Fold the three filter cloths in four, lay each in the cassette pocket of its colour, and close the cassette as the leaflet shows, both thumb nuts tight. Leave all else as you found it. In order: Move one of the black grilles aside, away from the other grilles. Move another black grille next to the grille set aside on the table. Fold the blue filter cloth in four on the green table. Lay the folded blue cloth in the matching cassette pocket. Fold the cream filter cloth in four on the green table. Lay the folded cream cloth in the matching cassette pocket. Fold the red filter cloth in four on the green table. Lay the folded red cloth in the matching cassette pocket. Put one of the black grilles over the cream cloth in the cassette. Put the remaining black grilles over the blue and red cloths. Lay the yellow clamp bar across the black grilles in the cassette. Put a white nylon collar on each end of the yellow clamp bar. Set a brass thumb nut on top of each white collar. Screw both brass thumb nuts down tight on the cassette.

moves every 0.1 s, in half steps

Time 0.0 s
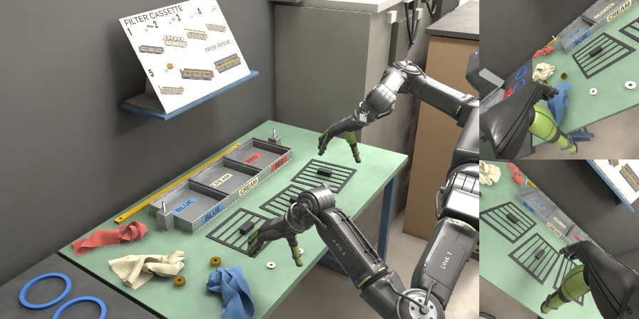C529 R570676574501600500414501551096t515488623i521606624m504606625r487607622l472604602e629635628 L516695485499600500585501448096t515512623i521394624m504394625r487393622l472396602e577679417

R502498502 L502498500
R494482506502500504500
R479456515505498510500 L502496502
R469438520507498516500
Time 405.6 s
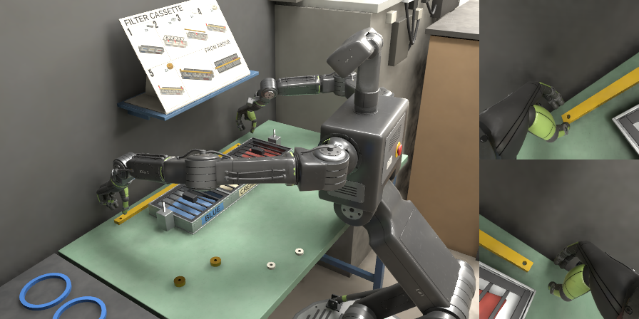C529 R499713708500600500421500561035t515522624i524572625m506572625r490540566l479539560e596661690 L394714574500600500579500439035t515478624i524428625m506428625r490460566l479461560e472651514

hold
L502498498
R500498498
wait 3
L502510498
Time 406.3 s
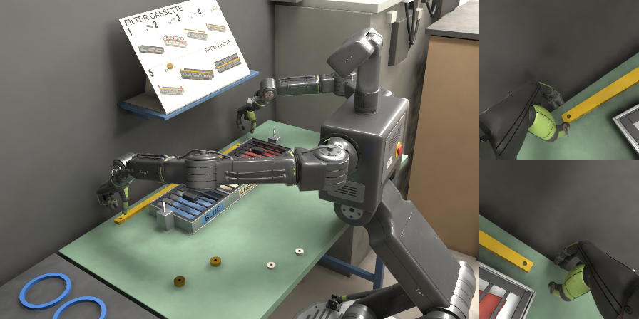C529 R499713708500600500421500561035t515522624i524572625m506572625r490540566l479539560e596661690 L394714574500600500579500439035t515478624i524428625m506428625r490460566l479461560e472651514

L500522498
L500528498
L502526500
L504518500
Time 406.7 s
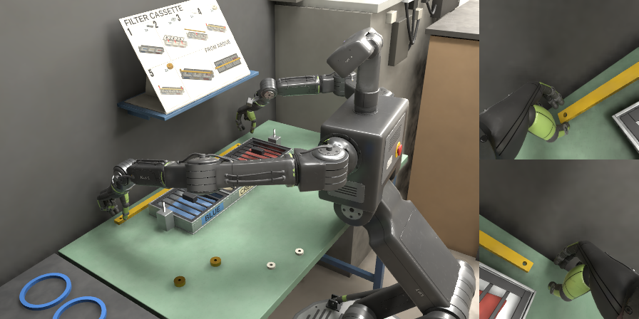C529 R499714708500600500421500561035t515522624i524572625m506572625r490540566l479539560e596661690 L393720573500600500579500439035t515478624i524428625m506428625r490460566l479461560e472654515

L502510500
L502506498
L504506498
L502506498
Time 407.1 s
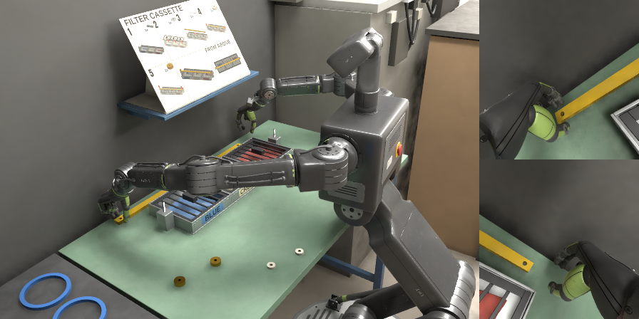C529 R499713708500600500421500561035t515522624i524572625m506572625r490540566l479539560e596661690 L393722573500600500579500439035t515478624i524428625m506428625r490460566l479461560e472656516

L502506500
L502502500
hold
L504498498
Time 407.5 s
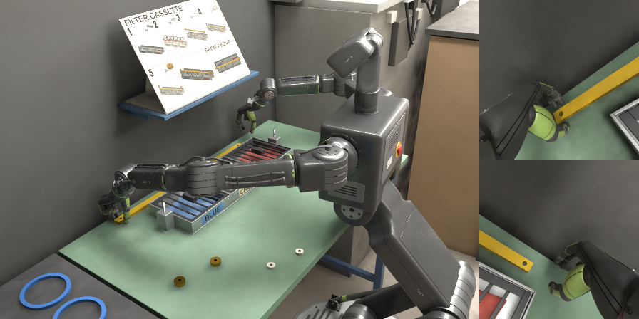C529 R499713708500600500421500561035t515522624i524572625m506572625r490540566l479539560e596661690 L393723574500600500579500439035t515478624i524428625m506428625r490460566l479461560e472657516

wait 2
Li500499500
Lt500496499i500501500m500502499r500500499l500500499
Lt501491499i499503500m500505499r500500497l500500498
Lt501486497i499506499m500507498l501500497
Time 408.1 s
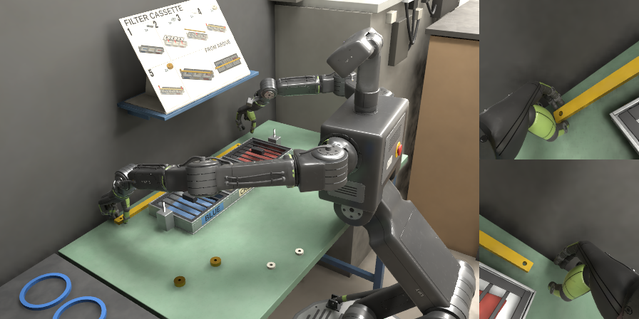C529 R499713708500600500421500561035t515522624i524572625m506572625r490540566l479539560e596661690 L393724573500600500579500439027t515472623i523430625m506431624r490460564l479461558e472657516

Li499506499r500500497
Lt499506501i501499500m500498501r500500502l500500502
Lt499506502m500498501
Lt500499500i500500501m500501500r500500501l500499501
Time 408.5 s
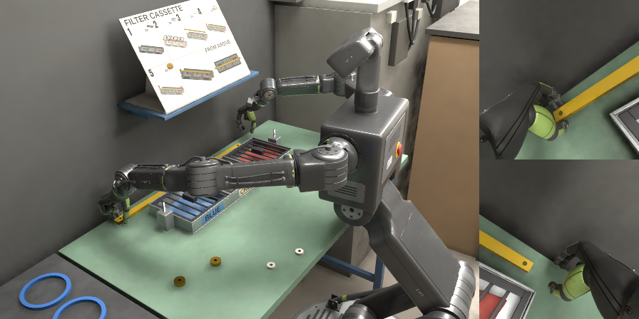C529 R499713708500600500421500561035t515522624i524572625m506572625r490540566l479539560e596661690 L393724573500600500579500439028t515474624i524431625m506431625r490460566l479461559e472657516

Lt501490498i499504500m500505499r500500497l500500498
Lt501487497i499506499m500506498l501500497
Lt501490498i500506499m500506499r500500497l501500497
Lr500500497
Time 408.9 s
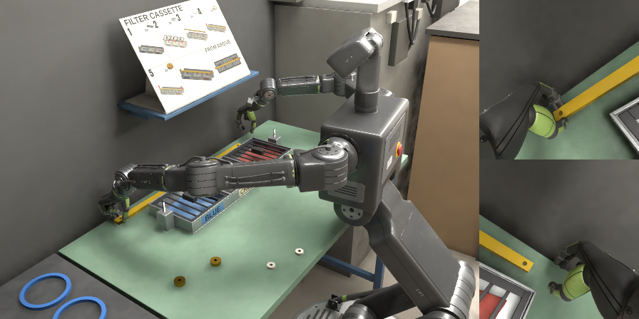C529 R499713708500600500421500561035t515522624i524572625m506572625r490540566l479539560e596661690 L393724573500600500579500439020t515468623i523433625m506433624r490460562l479461556e472657516

Lt501491498m500506499l500500498
Lt501490497i499506499m500507498r500500497l500500498
Lt501489497l500500498
Lr500499497l500499498
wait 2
Lm499507498r499499499l500499499
hold
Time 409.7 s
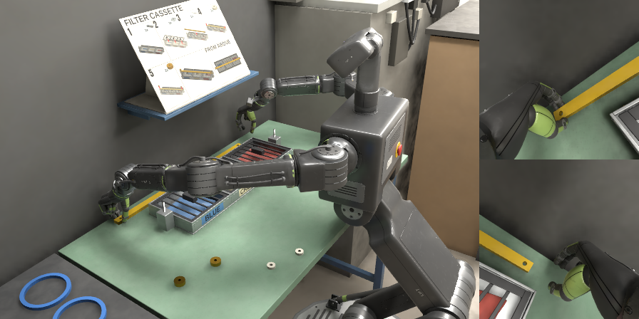C529 R499713708500600500421500561035t515522624i524572625m506572625r490540566l479539560e596661690 L393723573500600500579500439020t515469623i523434625m507434625r491459557l479460552e472657516

hold
Lr500499499l500499499
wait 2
L504496498
L504494498
L504490498
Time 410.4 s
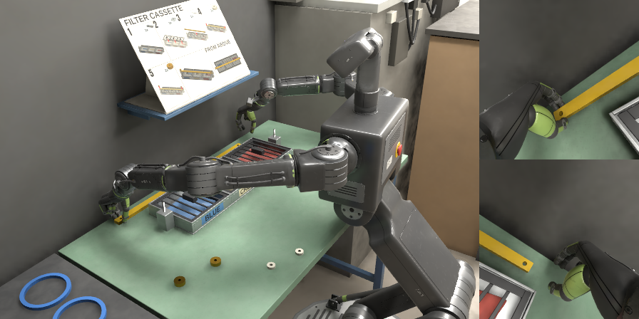C529 R499714708500600500421500561035t515522624i524572625m506572625r490540566l479539560e596661690 L394723573500600500579500439020t515469623i523434625m506434625r490458556l478458551e472656516

L502488500
hold
hold
hold
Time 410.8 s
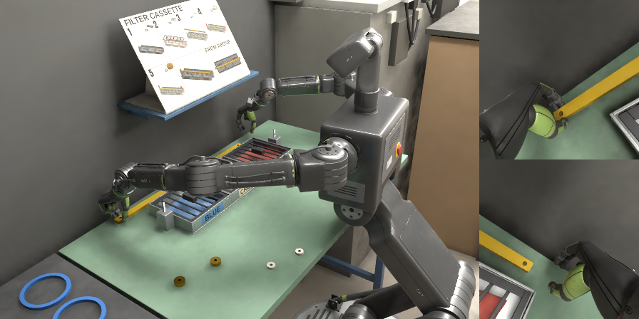C529 R499713708500600500421500561035t515522624i524572625m506572625r490540566l479539560e596661690 L394723573500600500579500439020t515469623i523434625m506434625r490458556l478458551e472656515

L509494507
L515494515
L519494521
L519496521
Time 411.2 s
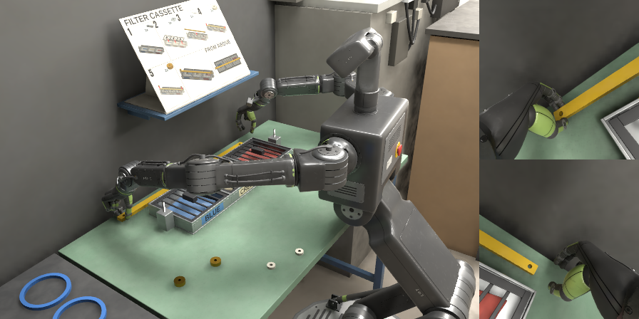C529 R499713708500600500421500561035t515522624i524572625m506572625r490540566l479539560e596661690 L396722577500600500579500439020t515469623i523434625m506434625r490458556l478458551e472655515

L519496519e499490508
L517494519e501490510
L517492521e501492510
L519496519e499496510
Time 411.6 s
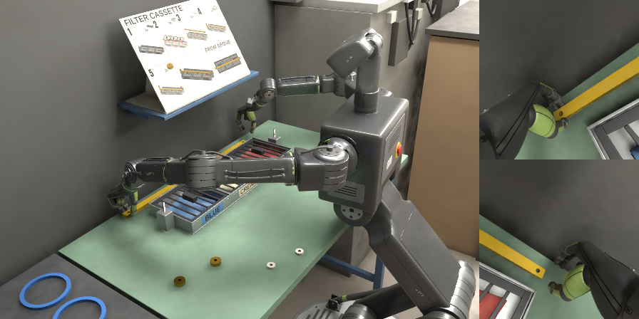C529 R499714708500600500421500561035t515522624i524572625m506572625r490540566l479539560e596661690 L400722581500600500579500439020t515469623i523434625m506434625r490458556l478458551e472652517

L519496519e499496510
L517494519e501494510
L517496519e501494512
L517496517e499496512
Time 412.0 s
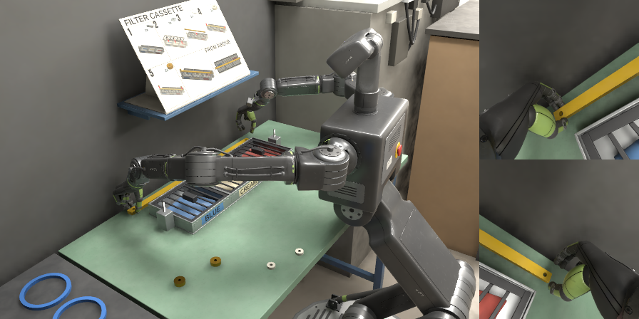C529 R499714708500600500421500561035t515522624i524572625m506572625r490540566l479539560e596661690 L403722585500600500579500439020t515469623i523434625m506434625r490458556l478458551e472651518

L513496511e501498508
Le500498506
hold
hold
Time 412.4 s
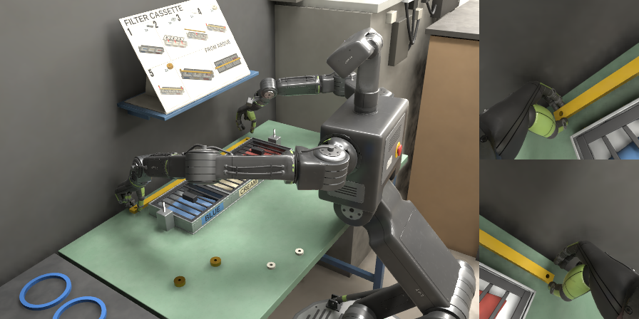C529 R499713708500600500421500561035t515522624i524572625m506572625r490540566l479539560e596661690 L404722586500600500579500439020t515469623i523434625m506434625r490458556l478458551e472650519

R502514498
R500530500
R500538500
R502534500e494506498
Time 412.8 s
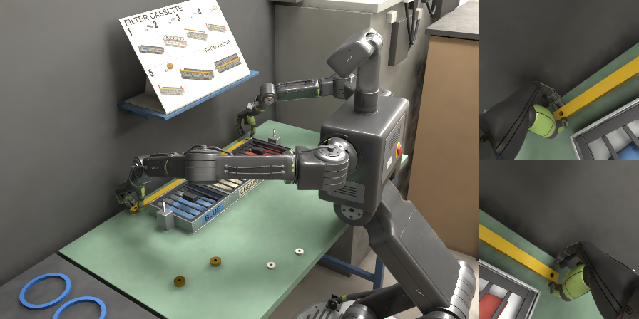C529 R499720708500600500421500561035t515522624i524572625m506572625r490540566l479539560e595663690 L404722586500600500579500439020t515469624i523434625m506434625r490458556l478458551e472650519

R502524500e496504498
R502510500
R502508498
R502508498
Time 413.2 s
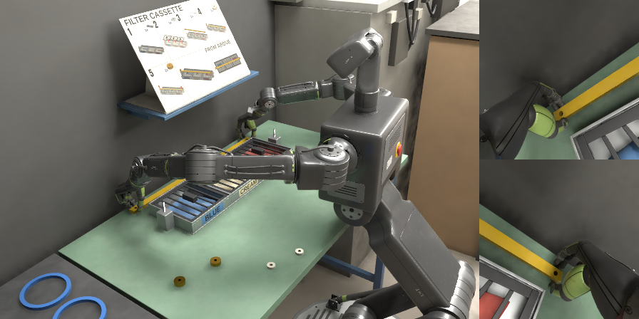C529 R499724708500600500421500561035t515522624i524572625m506572625r490540566l479539560e595664690 L404722586500600500579500439020t515469624i523434625m506434625r490458556l478458551e472650519

R502508498
R502508500
hold
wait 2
Rt500503500i500498500m500499500
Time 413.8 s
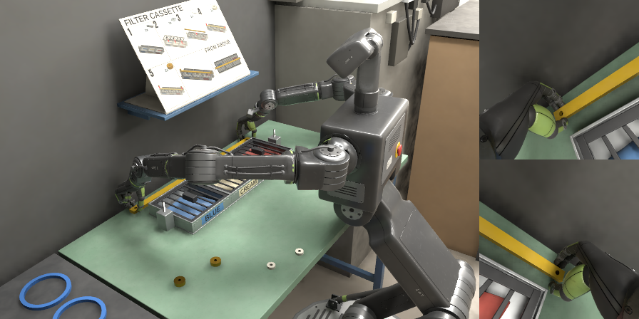C529 R499725708500600500421500561035t515522624i524572625m506572625r490540566l479539560e595665689 L404722586500600500579500439020t515469624i523434625m506434625r490458556l478458551e472650519

Rt500508499i499496499m500496499r500500498l500501498
Rt501512498i499494499m500494499r500500497l500500497
Rt501513497i499493499m500493498r500500497l501500497
Rt501510497i500494499m500494498r500500497l501500497
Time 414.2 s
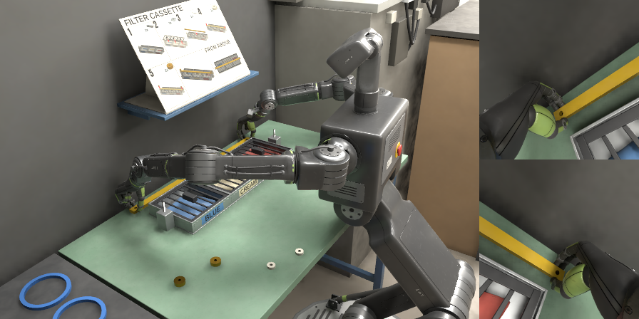C529 R499725708500600500421500561021t516531623i523567625m506567624r490540563l479539557e595665689 L404722586500600500579500439020t515469624i523434625m506434625r490458556l478458551e472650519

Ri500495499r500500497
Rt500508498i500495499m500495499r500500497l500500498
Rr500500497l500500498
Rt501509498i499495499m500495499l500500498
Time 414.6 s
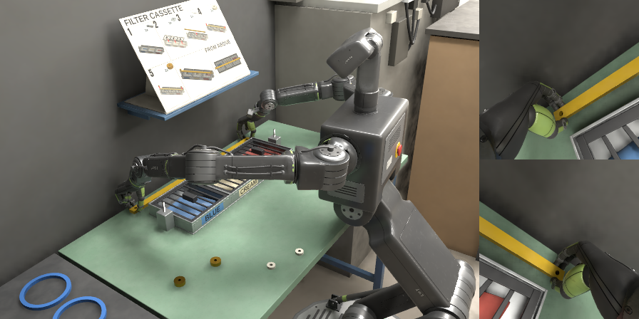C529 R499725708500600500421500561020t516531623i524566625m506566625r490540560l479539554e595665689 L404722586500600500579500439020t515469624i523434625m506434625r490458556l478458551e472650519

Rt501510498i499494499m500494499r500501497l500501498
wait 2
Rm499494498r499501499l500501499
hold
Lt500488497i500505499m500507497r500499500
Rt501511497r500501499l500501499
R502498498
R502496498 L502494500
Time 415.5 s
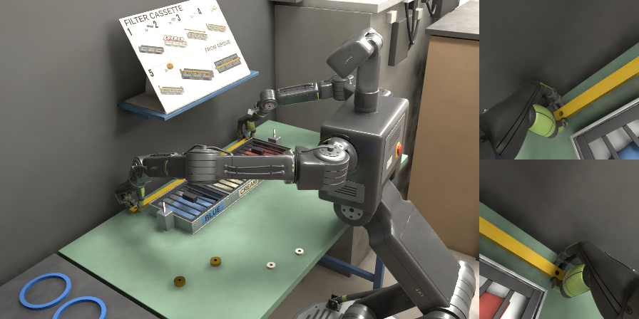C529 R499725708500600500421500561020t516531624i523566625m506566625r490542556l478542551e595665689 L404722586500600500579500439020t515469624i524434626m506434625r490457556l478458551e472650519

R502490498 L502490500
R502484498 L504486500
R500480498 L504484498
R500474498 L504482498
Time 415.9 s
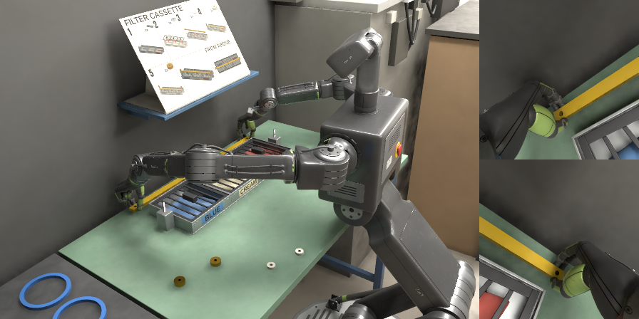C529 R499723708500600500421500561020t516531624i523566625m506566625r490542556l478542551e595664690 L404721586500600500579500439020t515469624i524434625m506434625r490457556l478458551e472649518

R502466498 L502474500
R502462498 L502468500
R502462498 L502464498
R502470498 L504472498
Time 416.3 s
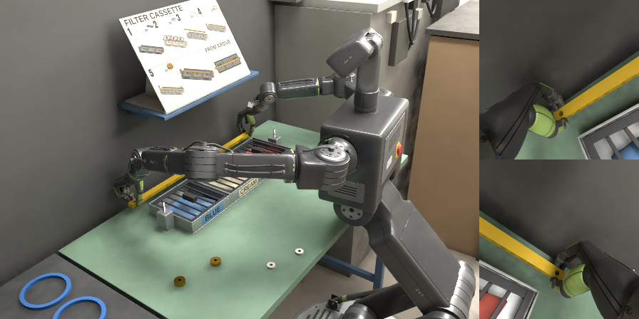C529 R499717708500600500421500561020t516531624i523566625m506566625r490542556l478542551e596662690 L404715586500600500579500439020t515469624i524434625m506434625r490457556l478458551e473646517

hold
R500494498
hold
L502496500
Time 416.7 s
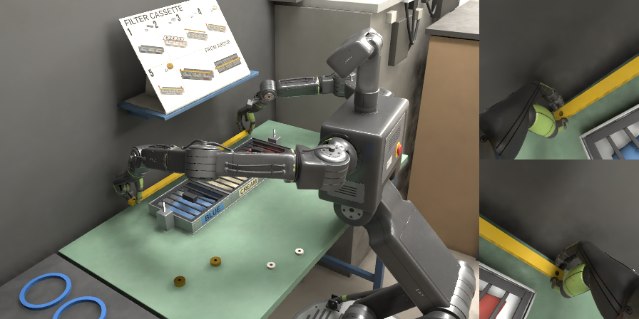C529 R499715708500600500421500561020t515531624i523566625m506566625r490542556l478542551e596661690 L404714586500600500579500439020t515469624i524434625m506434625r490457556l478458551e473646517

R504488496 L506488496
R507474489 L509474489
R511464487 L513462485
R511460485 L515460483
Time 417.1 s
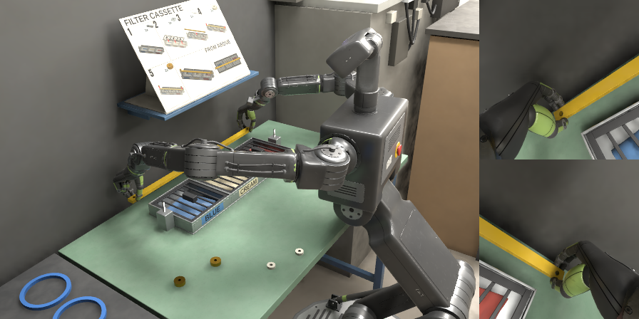C529 R500712707500600500421500561020t515531624i523566625m506566625r490542556l478542551e597660690 L405711585500600500579500439020t515469624i524434625m506434625r490457556l478458551e473643514

R511460487 L515462483e505474484
R509462487 L513462483
R515468485500498500500 L519466483
R527474480 L529474478
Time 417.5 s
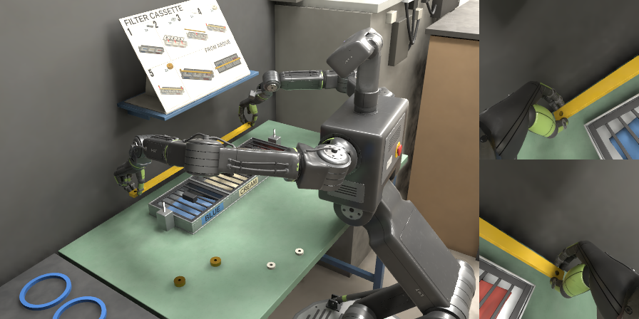C529 R502704704500600500421500561020t515531624i523566625m506566625r490542556l478542551e600658691 L408702581500600500579500439020t515469624i524434626m506434625r490457556l478458551e474637508

R534478476e530486504 L534478474
R536480474 L536480474
R536480474 L536480474e509500457
R534480474 L534478476502500500500e509498457
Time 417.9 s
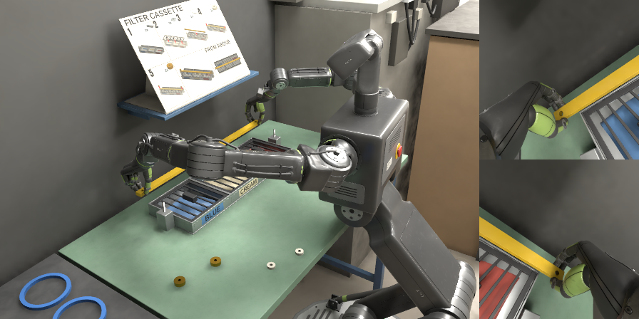C529 R510701699500600500420500561020t516531624i523566625m506566625r490542556l478542551e607655691 L415699576500600500579500439020t515469624i524434626m506434625r490457556l478458551e477635499

R534484474 L534486474
R534494476 L534494476500500500500
R534496476 L534496476
R534498476 L534498476
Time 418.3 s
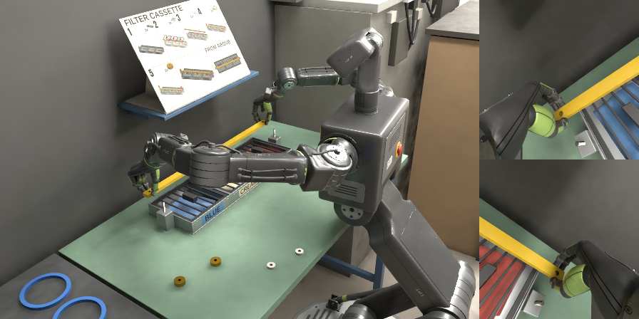C529 R517699694500600500420500561020t516531624i523566625m506566625r490542556l478542551e613654691 L422697571499600500579501439020t515469624i524434626m506434625r490457556l478458551e479635490

R534498476 L534498476
R532498476 L534498476e512512467
R532498476500498500500 L534498476e512518467
R534498476 L534500476e514516467
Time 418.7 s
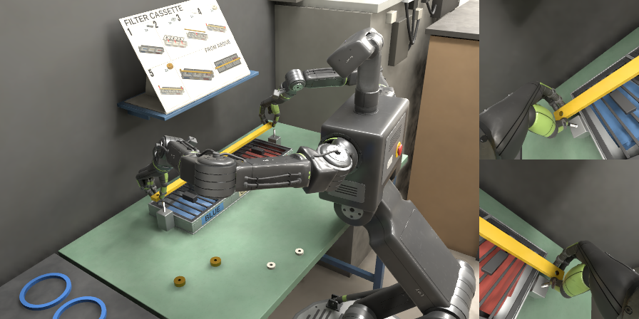C529 R524700689500600500420500560020t516531624i523566625m506566625r490542556l478542551e619654690 L429698566499600500579501439020t515469624i524434626m506434625r490457556l478458551e482637483

R527498480 L527496482t501488496e511504479
L513496491
R504498498
hold
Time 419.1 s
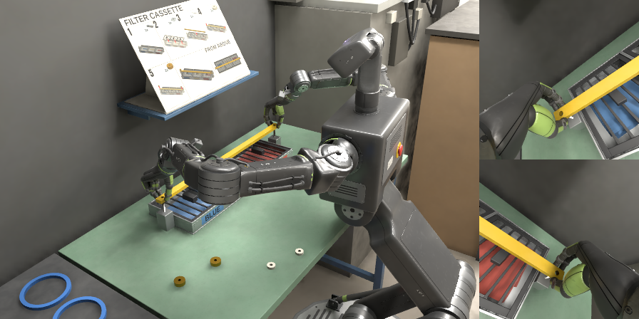C529 R527700686500600500420500560020t516531624i523566625m506566625r490542556l478542551e622654690 L433698563500600500579501439020t515469624i524434626m506434625r490457556l478458551e484638479

hold
hold
hold
R504494498 L502494498
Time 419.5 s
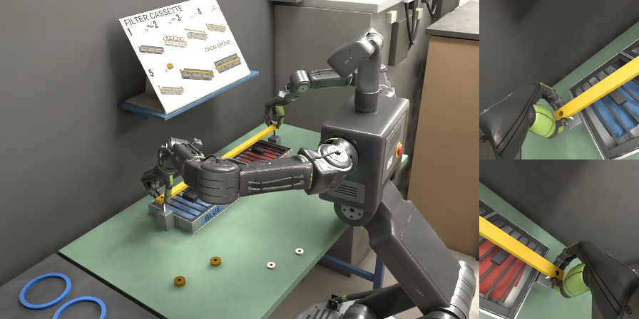C529 R527700686500600500420500560020t516531624i523566625m506566625r490542556l478542551e622654690 L433698563500600500579500439020t515469624i524434626m506434625r490457556l478458551e484638479

hold
hold
hold
R500500500 L502498498500498500500
R500504500i499492498m500493497r500501499 L502502498
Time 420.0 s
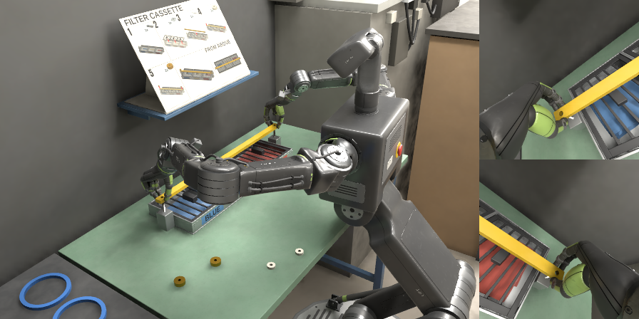C529 R527700686500600500420500560020t516531624i523566625m506566625r490542556l478542551e622654690 L433698563500600500580500440020t515469624i524434626m506434625r490457556l478458551e484638479

R502506500 L502504500
R502504500 L502504500
R502504500 L504504498
R502504498 L504506498
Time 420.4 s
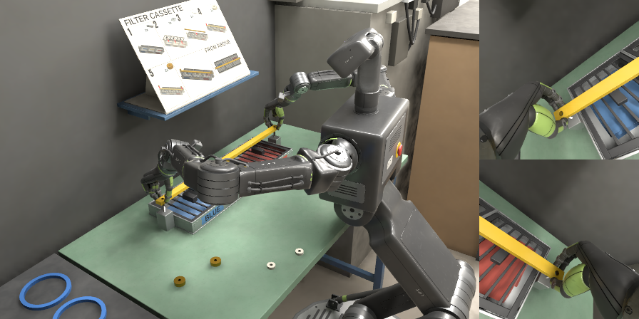C529 R527702686500600500420500560019t516531624i523565625m506565625r490543556l478542551e622655690 L433700563500600500580500440020t515469624i524434626m506434625r490457556l478458551e484638479

R502504498 L502504498
R502504500 L502504498
hold
R502498500
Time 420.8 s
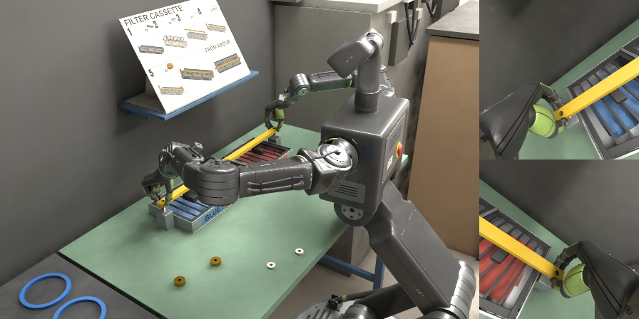C529 R527703686500600500420500560019t516531624i523565625m506565625r490543556l478542551e622655690 L433701563500600500580500440020t515469624i524434626m506434625r490457556l478458551e484639479

hold
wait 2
R502502498t500513496i500493498m500494498 L502502498
R502508498 L502508498
R502510498 L502512498
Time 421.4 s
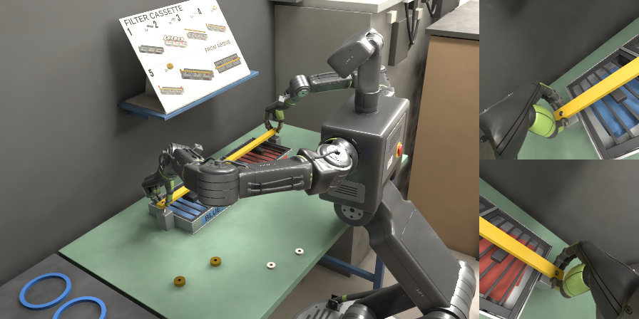C529 R527705686500600500420500560019t516531624i524565625m507565625r490543556l478542551e622656690 L433703563500600500580500440020t515469624i524434626m506434625r490457556l478458551e484639479

R502510500 L502510500
R502510500 L502510500
R502510500 L502510500498498500500
R502510498 L502510498
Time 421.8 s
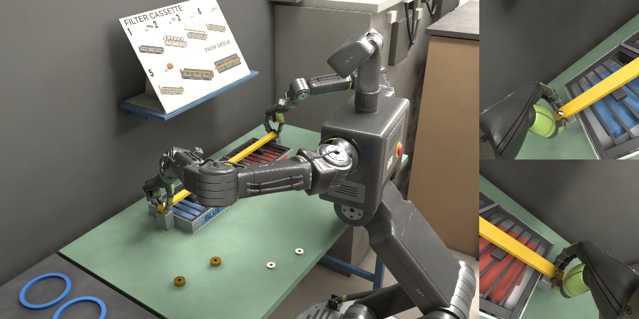C529 R527708686500600500420500560019t516531624i524565625m507565625r490543556l478542551e622657690 L433706563500600499580500440020t515469624i524434625m506434625r490457556l478458551e483640480

R502510498 L502510498500500500500
R502510498 L502510498
R502508498 L502508498
R502504500 L502504498
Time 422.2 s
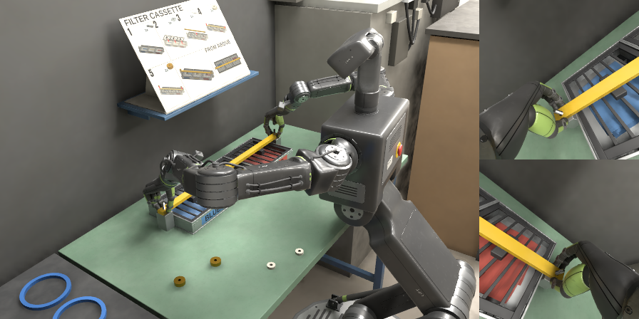C529 R527710686500600500420500560019t516531624i524565625m507565625r490543556l478542551e622657690 L433708563500600500580500440020t515469624i524434625m506434625r490457556l478458551e483641480

hold
Lt502488497
L500500500
R502502500t500509498i499495499m500495499 Lt501491498i499504499m500506498
Rt500503500i500498500m500498500 Lt500497499i500501500m500502500
R502500500t500499500i500501500m500501500 L502498500t500501500i500499500m500499500
R502498500t500497500i500503500m500503500 L502496498t500503500i500496500m500497500
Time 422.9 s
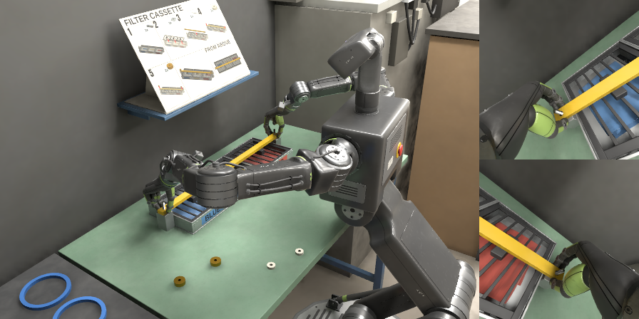C529 R527710686500600500420500560021t516530624i524566625m507566625r490543556l478542551e622657690 L433708563500600500580500440021t516470624i524434626m507434625r490457556l478458551e482641481

R502492498t500501500i500500499m500500499 L502492498t500499500i500499500m500499500
R504472498t500499500i500502500m500502500 L502472500t500501500i500498500m500498500
R504452498t500495500i500505500m500505500r500500501l500500501 L502450500t500505500i500496500m500495500r500500501l500500501
R502442498t500493500r500498504l500498504 L502440500t500507500m500496500r500500503l501502503e506478498
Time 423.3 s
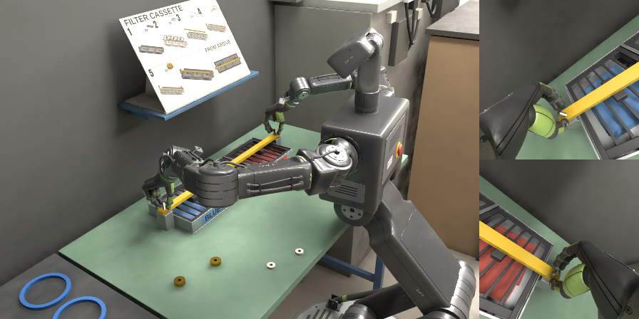C529 R527705686500600500420500560026t515528624i524568625m507569625r490543556l478542551e623656690 L433703563500600500580500440026t516472624i524431626m507431625r490457556l478458551e483640480

R502444498r500497505l500499503 L502446498r500501504l500502503e506480498
R500464498t500497500r500498506l501498505 L500466500t500503500r500502507l501502505e502486502
Rl500500503 L500486500
R500498500l500500503 Lt500501500r500500503l500500503
